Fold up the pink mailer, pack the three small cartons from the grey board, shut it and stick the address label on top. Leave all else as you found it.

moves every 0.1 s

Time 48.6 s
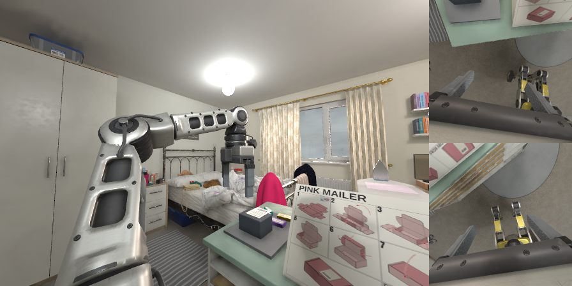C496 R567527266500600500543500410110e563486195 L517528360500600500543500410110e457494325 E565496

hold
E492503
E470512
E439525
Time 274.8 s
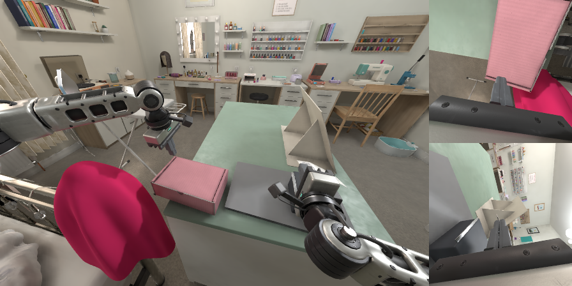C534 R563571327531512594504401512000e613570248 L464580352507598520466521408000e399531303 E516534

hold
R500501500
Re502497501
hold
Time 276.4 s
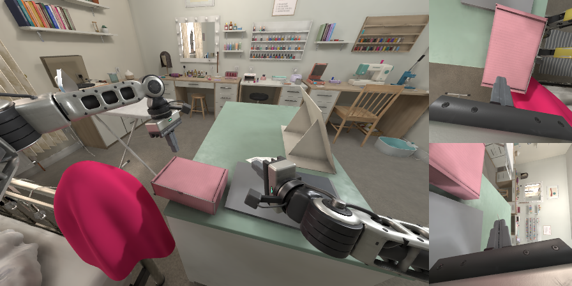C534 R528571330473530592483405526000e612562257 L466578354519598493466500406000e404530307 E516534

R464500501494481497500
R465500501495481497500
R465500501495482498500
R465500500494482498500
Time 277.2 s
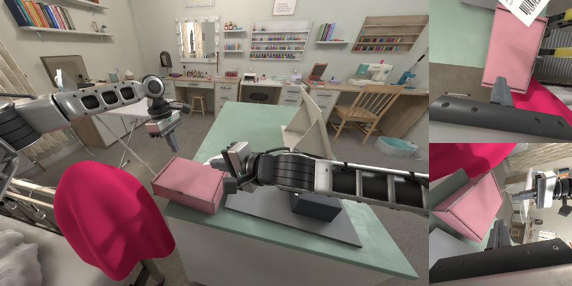C534 R497572330434547558460412525000e603545273 L466578354519598493466500406000e404530307 E516534

R466500499494481498500e478460521
R467500499495482498500
R470500499495484497500e473467516
R472499500495485497500e474485514
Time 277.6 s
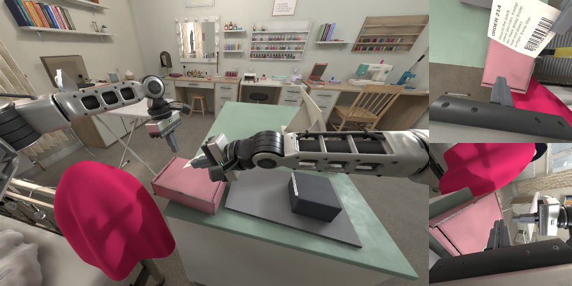C534 R484572330424553536451415520000e592529281 L466578354519598493466500406000e404530307 E516534

R480507499496488499500e482503510 L510508496
R491520498 L526521490
R499530499 L528522490
R501531500 L515511495
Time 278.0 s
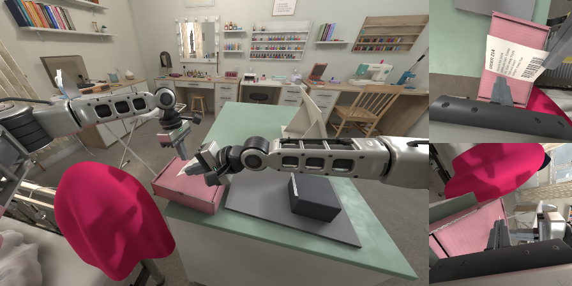C534 R480581330421554529449416519000e587533284 L475585351519598493466500406000e407533309 E516534

R500528499
R500523499e498508501
R500515500e497506501 L502507499
Re500501500 L505518498
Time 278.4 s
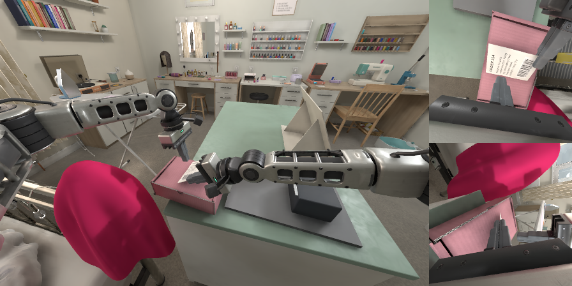C534 R480589330421554529449416519000e586539285 L475587351519598493466500406000e408534310 E516534

L506521498
L503517499
L501510500
L500510499
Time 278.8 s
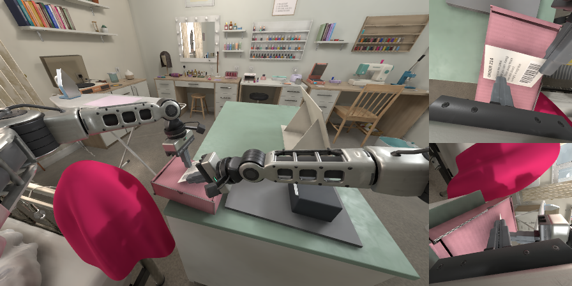C534 R480588330421554529449416519000e586537285 L477593350519598493466500406000e409536310 E516534

L499509500
L499509501
R500503500 L500507500
R500507500500500500512 L499506500
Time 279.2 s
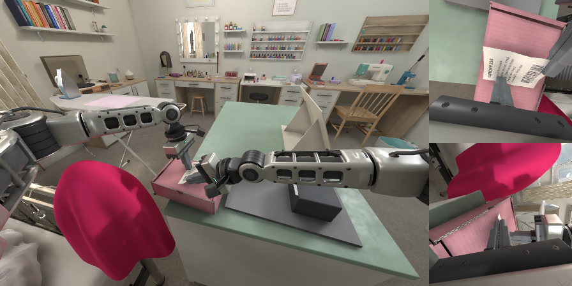C534 R480589330421554529449416519000e586538285 L477596350520598493466500406000e409537310 E516534

R501509500 L499505500
hold
R501502498
R501500495
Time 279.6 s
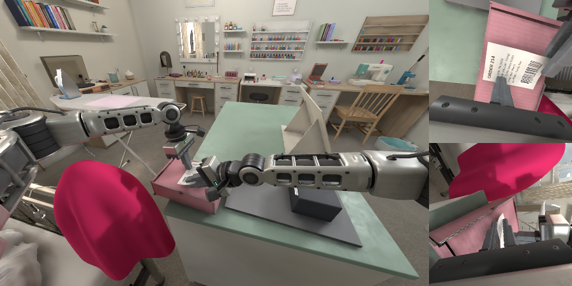C534 R480591329421554528449416519012e586539285 L477596350520598493466501406000e409537310 E516534

R501500492
R501500491
R501500489
R502500487
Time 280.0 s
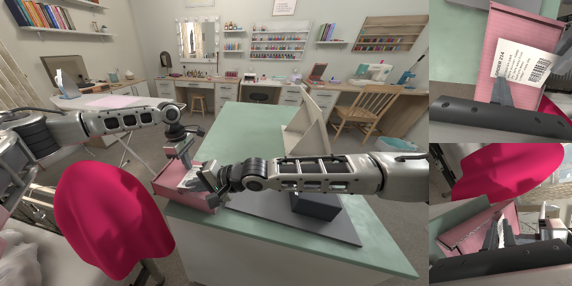C534 R481591325421554529449416519012e588538284 L477596350520598493466501406000e409537310 E516534

R502501484
R502501483500500500528
R502492482
R503479478
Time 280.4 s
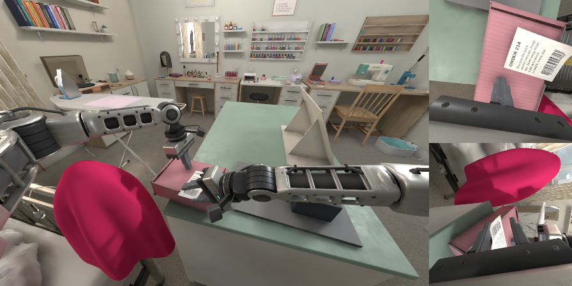C534 R482588317421554529449416519040e592542282 L477596350520598493466501406000e409537310 E516534

R513476479 L499495500
R527480487 L499480500
R537484492 L500475500
R540486492e518484486 L500486500e500491500
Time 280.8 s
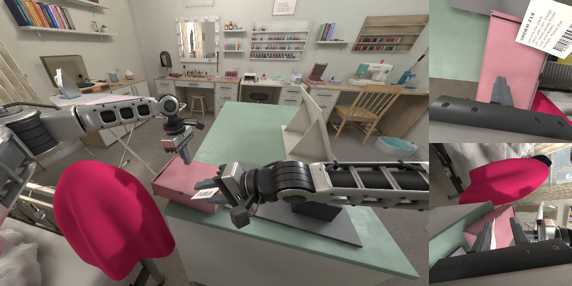C534 R494580311421554529449416519040e602535275 L477589350519598493466500406000e408535310 E516534

R540487493e527472472 L500497500
R540487493
R530489495
hold
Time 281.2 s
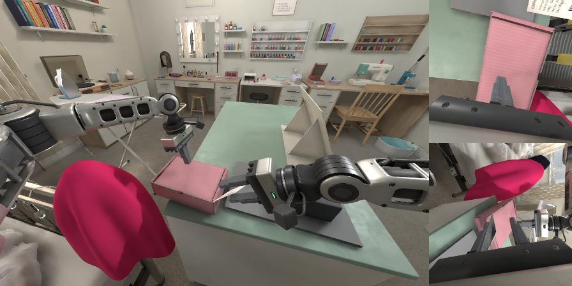C534 R508575308421554529449416519040e614527262 L477588350519598493466500406000e408534310 E516534

R502500500
hold
hold
hold
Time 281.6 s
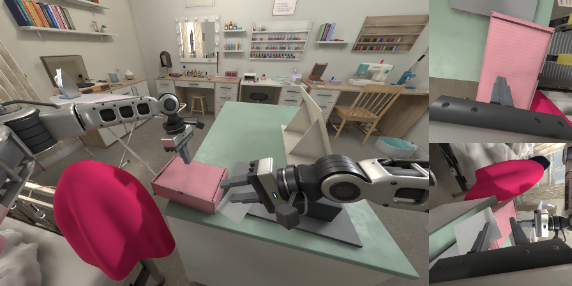C534 R508575308421554529449416519040e614527262 L477588350519598493466500406000e408534310 E516534

hold
hold
hold
hold
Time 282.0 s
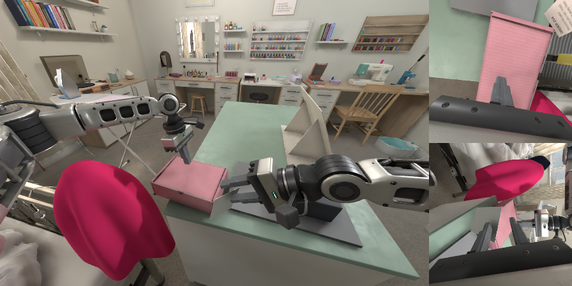C534 R508575308421554529449416519040e614527262 L477589350519598493466500406000e408534310 E516534

hold
hold
hold
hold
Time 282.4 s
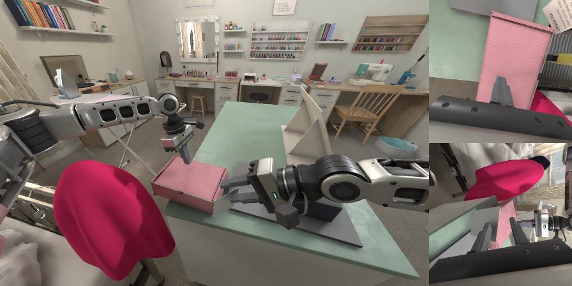C534 R508575308421554529449416519040e614527262 L477589350519598493466500406000e408534310 E516534

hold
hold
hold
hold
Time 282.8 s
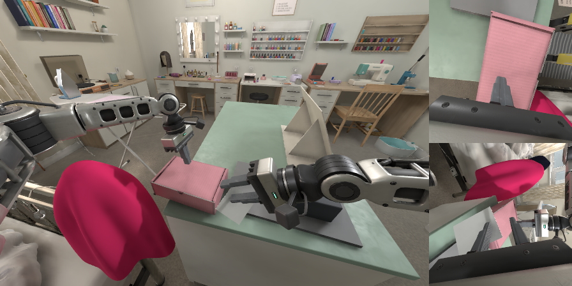C534 R508575308421554529449416519040e614527262 L477589350519598493466500406000e408534310 E516534

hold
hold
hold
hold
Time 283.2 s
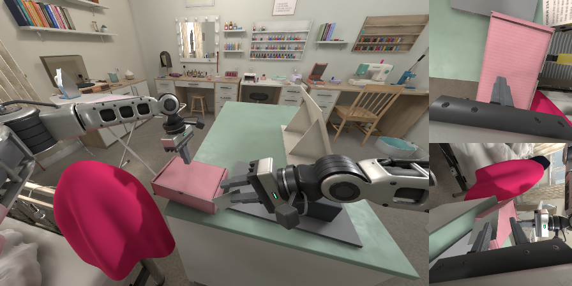C534 R508575308421554529449416519040e614527262 L477589350519598493466500406000e408534310 E516534

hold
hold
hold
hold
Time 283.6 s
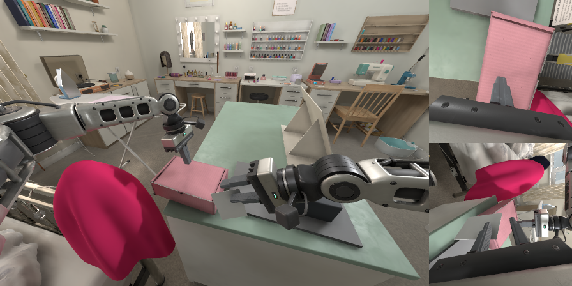C534 R508575308421554529449416519040e614527262 L477589350519598493466500406000e408534310 E516534

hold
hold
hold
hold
